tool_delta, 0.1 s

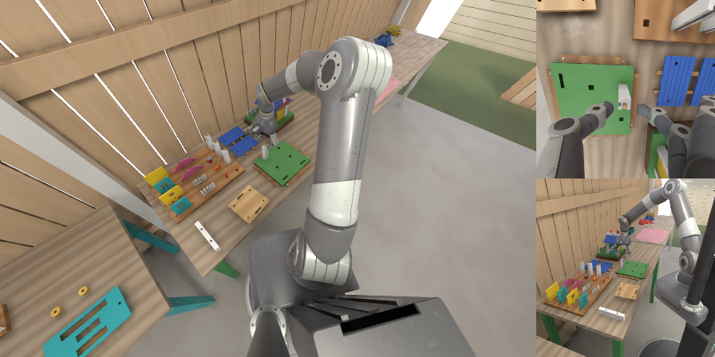R -16 665 641, -5 100 5, -70 -7 71, 39, tips 0 -32 176, 30 122 160, 0 30 178, -30 122 160. Base. Camera 813, 0 84 54, 100 0 0

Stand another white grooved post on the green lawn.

R515514476501501483502t500499500i500504496m500501500r500504496 B500500500
